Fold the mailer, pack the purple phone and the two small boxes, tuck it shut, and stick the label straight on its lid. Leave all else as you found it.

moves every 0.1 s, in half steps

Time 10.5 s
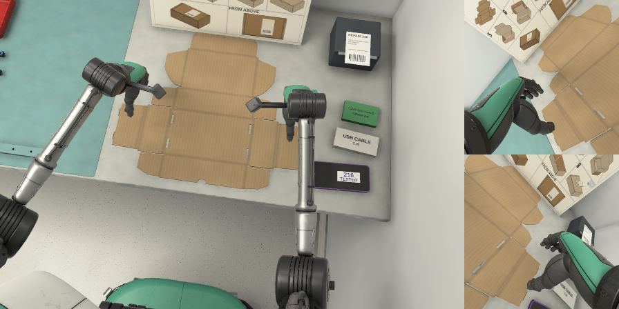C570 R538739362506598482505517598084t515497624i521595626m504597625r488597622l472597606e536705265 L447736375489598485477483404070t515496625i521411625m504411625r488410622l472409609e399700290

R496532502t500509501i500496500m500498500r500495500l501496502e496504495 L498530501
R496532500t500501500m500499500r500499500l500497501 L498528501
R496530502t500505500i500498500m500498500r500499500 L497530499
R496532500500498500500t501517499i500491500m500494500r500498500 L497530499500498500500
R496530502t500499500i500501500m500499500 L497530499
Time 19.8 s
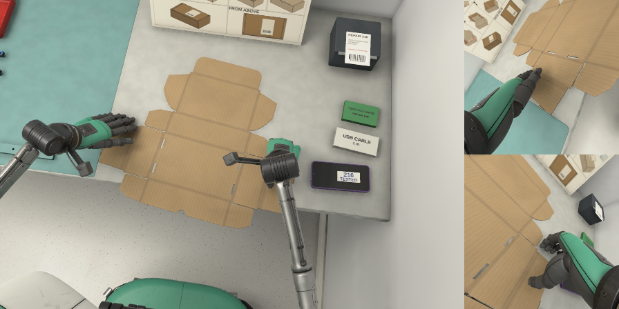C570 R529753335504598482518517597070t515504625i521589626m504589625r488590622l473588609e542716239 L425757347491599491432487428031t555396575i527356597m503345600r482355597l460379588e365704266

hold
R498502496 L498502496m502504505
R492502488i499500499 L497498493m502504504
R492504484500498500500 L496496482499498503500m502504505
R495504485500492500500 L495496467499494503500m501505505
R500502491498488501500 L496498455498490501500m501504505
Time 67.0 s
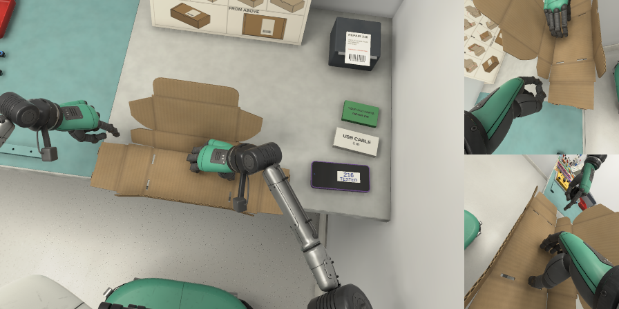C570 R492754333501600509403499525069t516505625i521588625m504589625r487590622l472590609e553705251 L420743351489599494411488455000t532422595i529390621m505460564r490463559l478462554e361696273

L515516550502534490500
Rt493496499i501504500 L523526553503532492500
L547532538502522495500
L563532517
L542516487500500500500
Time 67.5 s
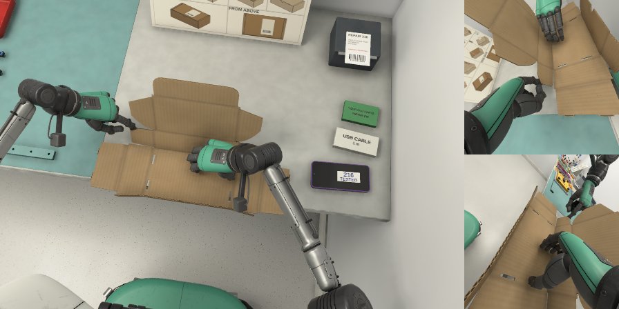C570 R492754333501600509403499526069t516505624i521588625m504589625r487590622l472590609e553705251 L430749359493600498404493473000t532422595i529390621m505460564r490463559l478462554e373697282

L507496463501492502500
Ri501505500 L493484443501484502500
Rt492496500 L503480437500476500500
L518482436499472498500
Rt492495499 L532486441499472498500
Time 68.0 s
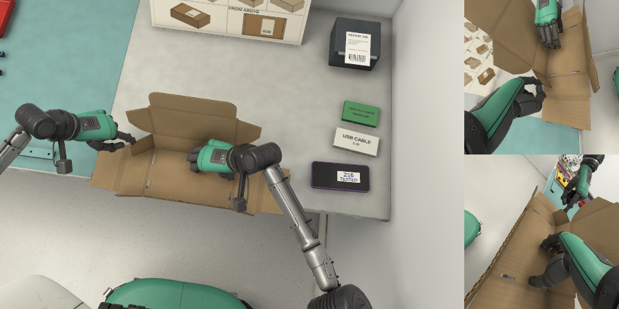C570 R492754333501600509403499526069t516505625i521588626m504589625r487590622l473590609e553705251 L431745344494600497410493456000t532422595i528390622m505460564r490463559l478462554e363699271

L546492447501470497500
Rl499502499 L555498456501468497500
Ri501506500 L563508466503466496500
Rt492495499 L568516476502466495500i501499499
Ri501506499 L569526492504466494500
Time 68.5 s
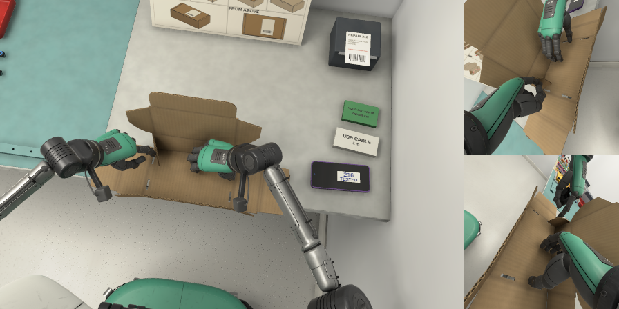C570 R492754333501600509403499526069t516505625i521588626m504589625r487590622l473589609e553705251 L446746334498600498426497433000t532422595i528391622m505460564r490463559l478462554e365704264

Rl499503499 L566534504505468496500
Rt491494498 L557538517506470495500i501499500
L546536522506476495500
L526524518505486497500i501499500
Rt492495499i501503500 L509510509i500497499
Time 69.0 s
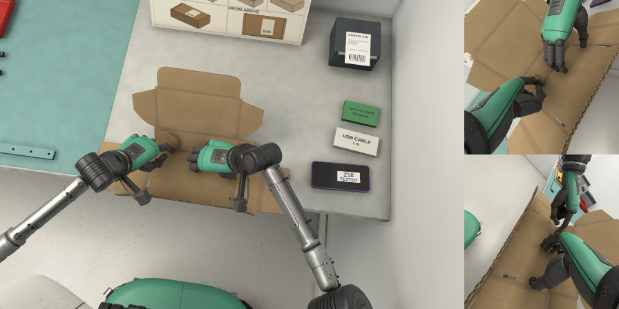C570 R493754333501600509403499526071t514504624i520591625m504589625r487590622l473590609e553705251 L457752337502600503441504420000t532422595i529394623m505460564r490463559l478462554e376712262

L487496500497506504500
Rt493495500i502502501 L471482494494516505500i500494498
L463472491494522505500
Ri502502500 L459470493494522505500
Ri502502500 L450470502494524505500
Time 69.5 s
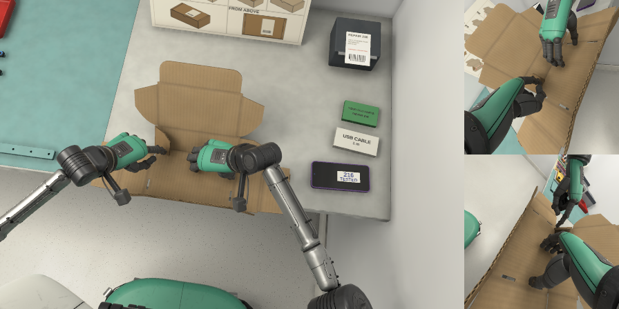C570 R492754333501600509403499526070t515504625i521590625m504589625r487590622l473590609e553705251 L449747334499600500430499429000t532422595i529388621m505460564r490463559l478462554e369708264

L439468516495528504500i500501500
L432466524495530504500i500502501
L430468520495528503500
Ri502501500 L426482484500514496500
L422500444506502490500
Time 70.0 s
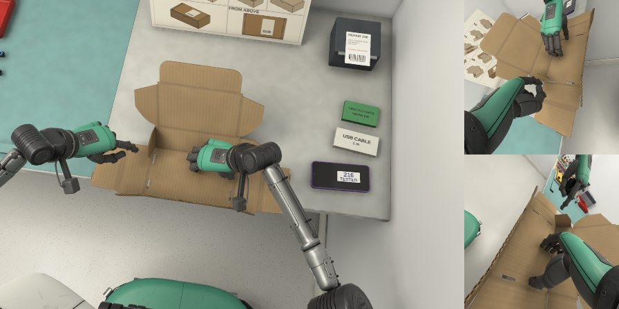C570 R492754333501600509403499526071t515504625i521590625m504589625r487590622l473590609e553705251 L431740335498600499418498443000t532422595i529390622m505460564r490463559l478462554e357698264

L424518414509496487500
L434530407509498487500
L453542405507500488500
L476548407506504490500
Rt493495498 L516542426505504491500
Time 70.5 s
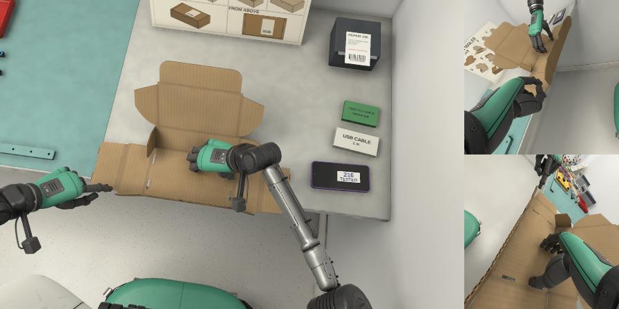C570 R492754333502600509403499526071t515504625i521590625m504589625r487590622l473591609e553705251 L419749312509599507418511444000t532422595i529390622m505460564r490463559l478462554e337677243

L547532454502504495500
Ri502500500 L542514496
L519498531497498504500
Ri502499501 L508486549493492508500
L515478550488488512500
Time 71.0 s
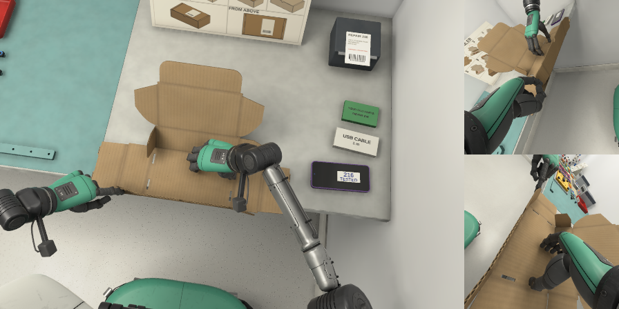C570 R492754333501600509403499526071t515503624i521590625m504589625r487590622l473591609e553705251 L426750313509599506419511443000t532422595i529390622m505460564r490463559l478462554e341686242

Rt494496500 L530474545487486515500i499499499
L543474539486484518500
Rt495497499 L556476529486484518500
Rt496497499 L563476517486484518500
L566478500484484518500
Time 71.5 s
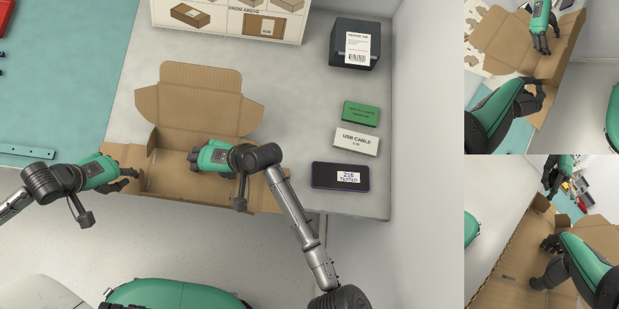C570 R492754333500600509403498526071t514504624i521590626m504589625r487590622l473591609e553705251 L437743320493600493428490432000t532422595i528391621m505460564r490463559l478462554e355701254

Rt496498500i501499500 L566482484484484517500
Rt497499500 L562486468483484515500
L555492456484486514500i501498499
Rt497499500 L540500448489490510500
Ri501498500 L524510449
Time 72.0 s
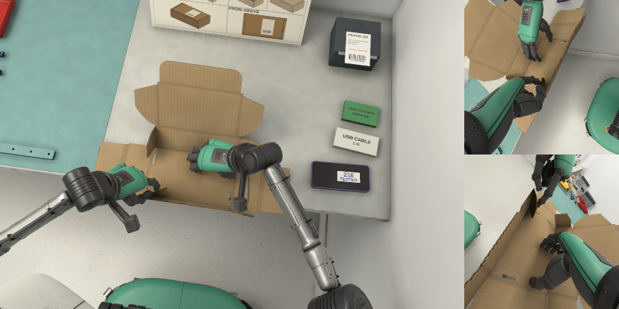C570 R493754333501600509403499526070t514504624i521591625m504589625r487590622l473591609e553705251 L450741309483597481438474426000t532422595i528389620m505460564r490463559l478462554e370709262

L511510466i502500500
Rt498499500 L501504493500502500500
Ri501497501 L487496533503504496500
L471490560506508495500i501501501
Ri501496501 L452490558509510491500i500501501
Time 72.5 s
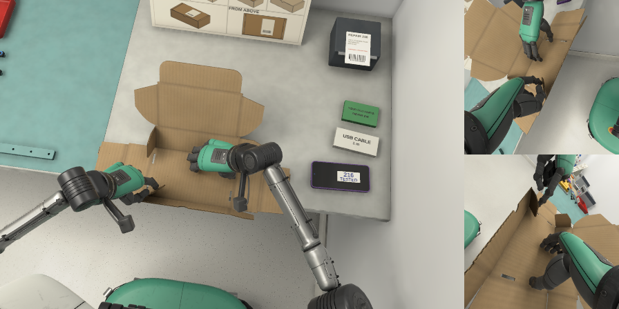C570 R493754333501600509403499525070t514504624i521591625m504589625r487590622l473591609e553705251 L447740313485598484435478427000t532422595i530389621m505460564r490463559l478462554e368708261

L441492539512512488500i499501501
L437494526514514487500
Rt498500501 L442492523514514487500
L463494515509508491500
Ri500496500
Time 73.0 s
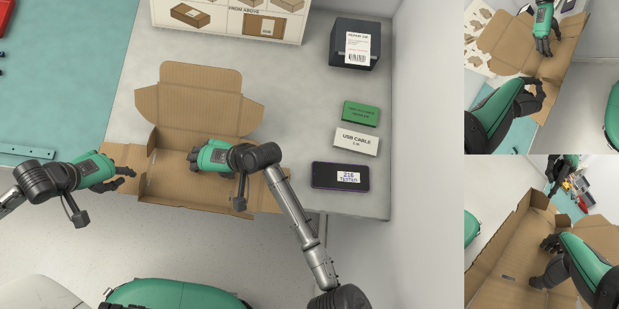C570 R492754333501600509403499526070t514504625i521590625m504589625r487590622l473591609e553705251 L434738319494600495427492432000t532422595i529390622m505460564r490463559l478462554e354699255

Rt499500500 L500502504
hold
hold
Ri500495501
Le512514492
Le527534478
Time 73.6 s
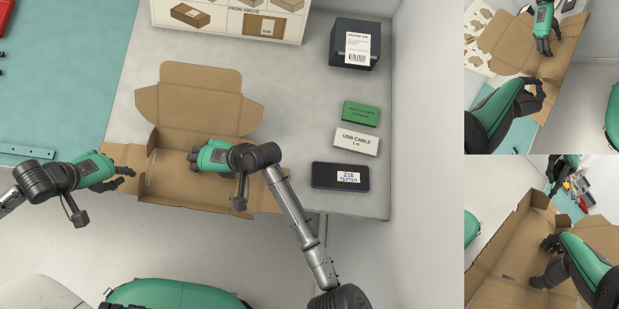C570 R492754333501600509403499525070t514504624i521590625m504589625r487590622l473591609e553705251 L434739319494600495427492432000t532422595i529390622m505460564r490463559l478462554e354700254

Rt500501500 Le541548470
L501502502e551552467
L501502502e555552467
Ri500494500 Le560548467
Rt501500500 Le547534478
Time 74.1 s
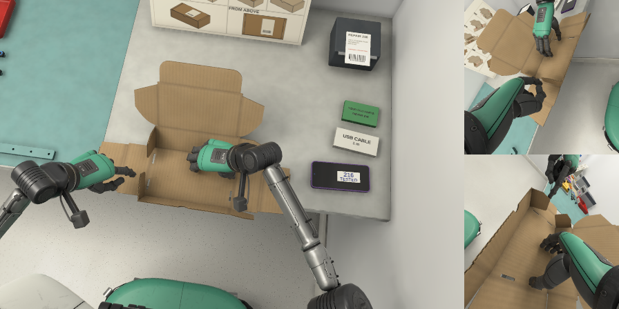C570 R492754333501600509403499525070t514504624i521590625m504589625r487590622l473591609e553705251 L434739319494600495427492432000t532422595i529390622m505460564r490463559l478462554e366712246

hold
hold
L475506481508506489500
L453514461520510477500
Ri500494501 L441524455526510470500
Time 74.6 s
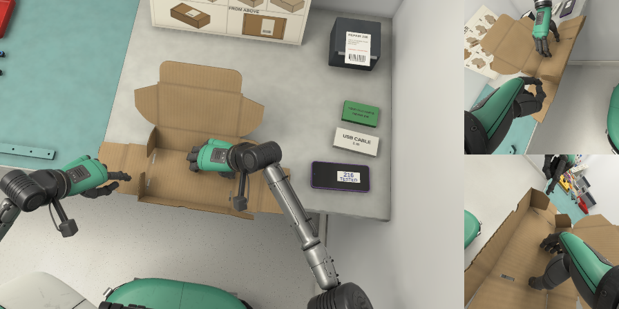C570 R492754333501600509403499525071t515504624i521590625m504589625r487590622l473591609e553705251 L430740316501600501425501434000t532422595i529390622m505460564r490463559l478462554e364711234

L447532468527508469500e469456373
Rt501501501 L451544481525504468500
L455552490525504468500
L457556494525502468500
Ri500493500 L456556496526502470500e523498456
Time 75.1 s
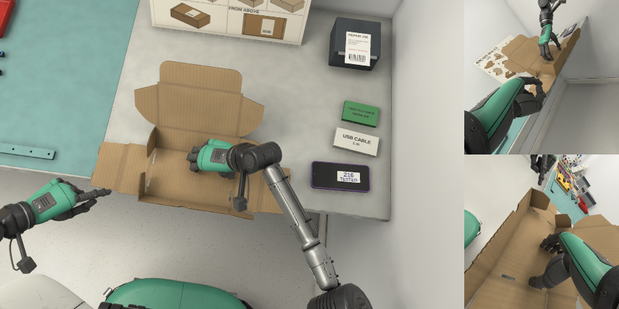C570 R492754333501600509403499525070t515504625i521590626m504589625r487590622l473591609e553705251 L419750311528593522427536442000t532422595i529390622m505460564r490463559l478462554e358702211

L466558498525502468500
L481558502527504467500
L500562509527506467500
Rt502501500 L513562518526506470500
L519560544518504478500
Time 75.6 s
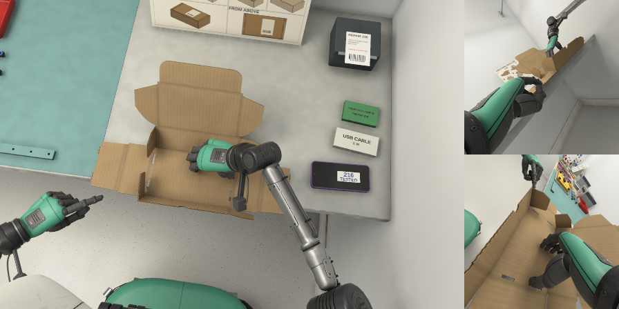C570 R492754333501600509403499525070t515504625i521590625m504589625r487590622l473591609e552705251 L415764312553575539440566455000t532422595i529390622m505460564r490463559l478462554e375713209

L515548564511502486500
Rt502502500i500493501 L509500556500502500500
L507450528492500511500
L510424506488500517500i500499499e443470474
L516426497488500517500i499498499e441466477
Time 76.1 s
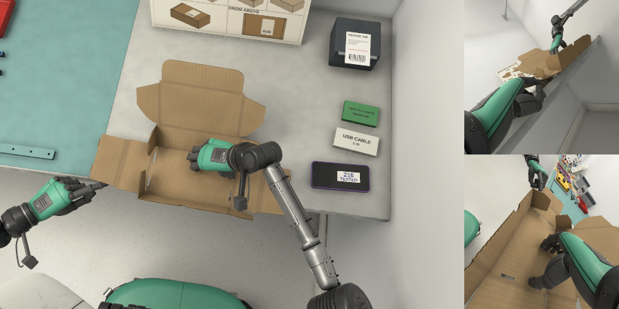C570 R493754333501600509403499525071t515504624i520589626m504589625r487590622l473591609e553705251 L418761321554575539439566456000t532422595i530392622m505460564r490463559l478462554e374715217

L522434496490500516500e443466487
L528440498489498514500
L534446497489498514500
Ri501493500 L540448496489500514500i500497498
L546456494489502514500
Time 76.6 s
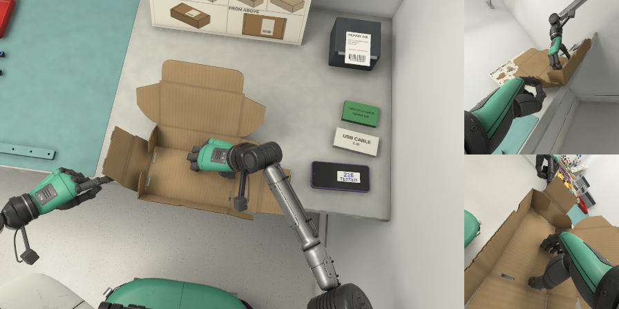C570 R492754333501600509403499525071t515504624i520589626m504589625r487590622l473591609e553705251 L425747320543585532431553451000t532422595i528391622m505460564r490463559l478462554e361706217

Rt501503500i502493500 L550462494489500514500
L555468494489500514500i501497499
L553474495488500512500
L534484497493500508500
L509496500i501499500
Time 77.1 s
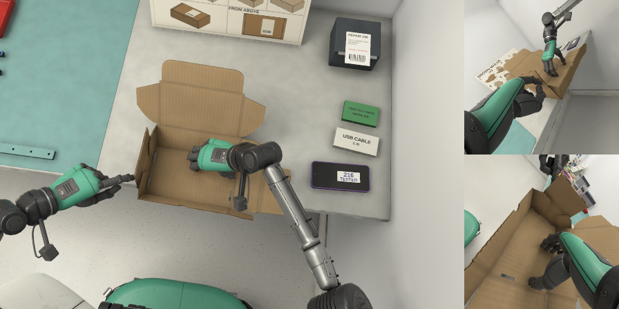C570 R493754333501600509403499525071t516504624i521590625m504589625r487590622l473591609e553705251 L436740317533591524426541447000t532422595i528389621m505460564r490463559l478462554e357705224

Rt500504501 L469518504504500494500
L433536508509500487500
L416556504507500488500
Ri501493501 L420562496i501501500
L449540471497500504500i500501501
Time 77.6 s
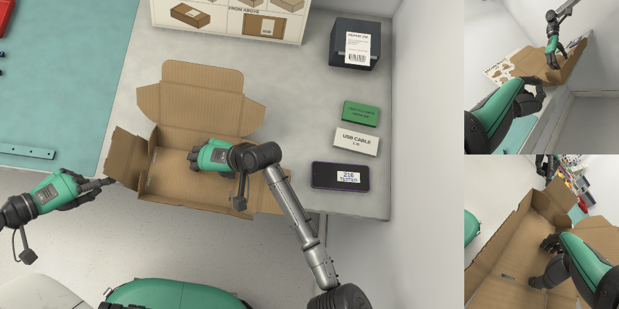C570 R493754333501600509403499525070t515504624i521589625m504589625r487590622l473591609e553705251 L422749318539588528429548449000t532422595i529389621m505460564r490463559l478462554e354701218

L475514452495500509500
L493498461495500509500
L499498485
hold
hold
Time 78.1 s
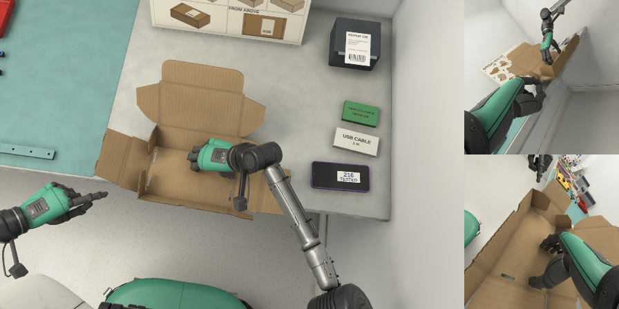C570 R493754333501600509403499525070t515504625i521589626m504589625r487590622l473591609e553705251 L418750310535590526427544447000t532422595i529390622m505460564r490463559l478462554e352697213

hold
Lt500502502i500501500m500500501
Lt499516516i498501501m500501512r500499500
Ri501494500 Lt494543529i497502502m500490540r500499501l500500501
Rt500504500 Lt489568527i496504502m500459556r500499503l501500502
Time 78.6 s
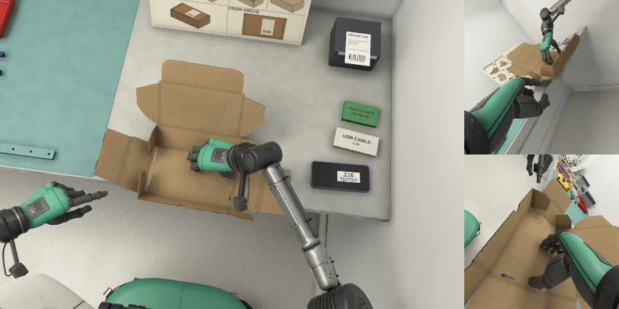C570 R493754333501600509403499525070t515504625i521589626m504589625r487590622l473591609e553705251 L418750311535590526427544448000t531439612i527390623m505461582r490462559l478462554e352697213

Lt487566513i497504502m502436544r500498506l501499504
Lt488548500i498502501m501446519
Lt493525495m500471501l500499503
Lm500491499
Lt499504499r500500501
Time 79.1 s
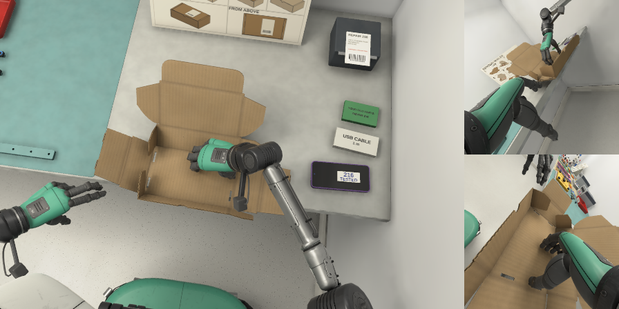C570 R493754333501600509403499525070t515504624i521589625m504589625r487590622l473591609e553705251 L418750311535590526427544448096t516511623i524394624m506394625r490460565l478461559e352697213

Re490510494 Lm500499500
Ri502494501e476522487
Re463532482
Re455536479
Ri501494501e458530482
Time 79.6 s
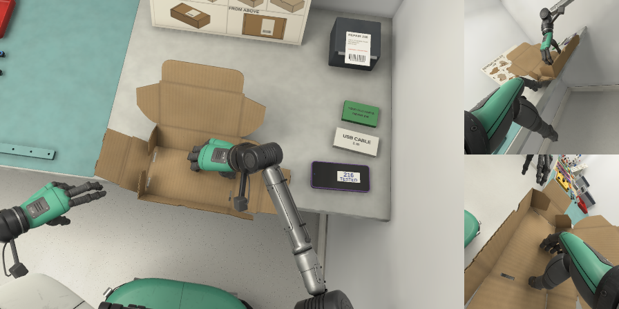C570 R493754333501600509403499526070t515505624i521589626m504589625r487590622l473591609e547710249 L418750311535590526427544448096t515512623i524394624m506394625r490460566l478461559e352697213

Rt499504500
hold
hold
R508482483495506498500 L515474513496502506500t500494501i500504501m500505500
R510440471493514499500t499503501 L526448523491506513500t500488501i500510501m500510500e465480552
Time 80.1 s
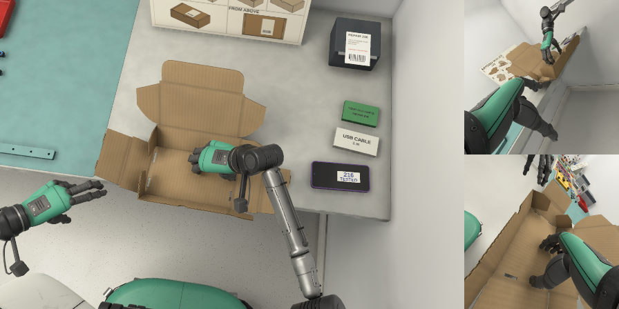C570 R494752331501600507404499528065t515507624i522585626m504589625r487590622l473591609e545712247 L420747312533591524425541448096t515510623i524397625m506397625r490460566l478461559e351696214

R514404473492526502500t500500501i500498500 L536428529490508516500t500485501i500512501m500512500e464480573
R522400476490532502500t500497500i499504499 L539430526489508514500i500512500m500512500
R550420479490532502500i499505499 L543434526489510514500i500511500m500512500
R576444479492528502500e535490472 L549440528490510516500t500499498i500511500m500512500
R600474482493522499500t501499500e539488461 L557454531491510518500t500499498i500511500m500512500
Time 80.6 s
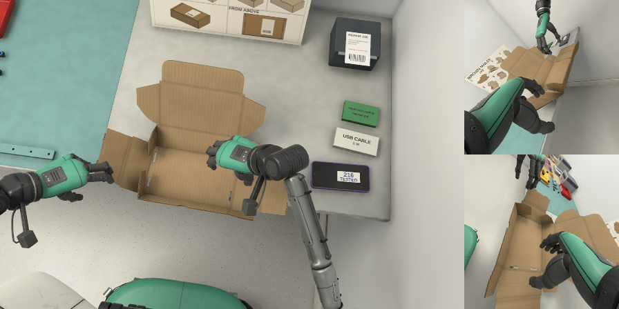C570 R505732325500600500414500551069t514505624i521589625m504589625r487590622l473591609e552710242 L430732318521597513416525451063t515496625i524417626m506417625r490460566l478461559e346694235

R609494482496516497500e541486456 L567468530490510516500t500492500i500511500m500512500
R613502482496514497500 L574484529491512513500t500488500i500511500m500511500
R613506482499512498500 L575492528493512512500t500489500i500506500m500505500
R614504484499512498500 L578496529494512512500t500490500i500503500m500503500
R606504485498512496500 L580498529495514513500t500498499i500503499m500503499
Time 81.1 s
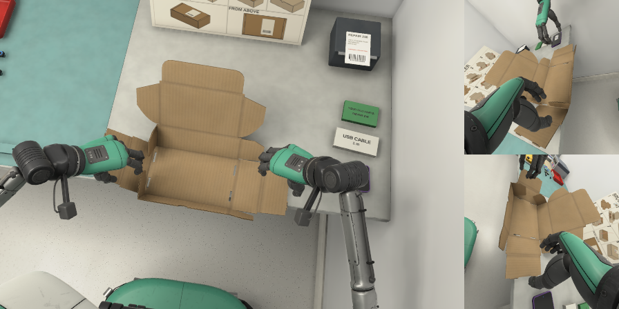C570 R534733321502600499421502561070t515504625i521589625m504589625r487590622l473591609e562706230 L448729325510599505410511459037t515481625i524429626m506429625r490460566l478461559e358702258

R568502490 L579500527495514513500t501487497i499509498m500509497r500499498l501500498
R529502495 L574504525494512512500t500497500i500500499m500500501r500499500l501500500
L564518523495510509500t500492499i500502500m500502500r500499500
L555532518497508508500t499502501i500495501m500496501r500500501l500500501
L542544513i500497501
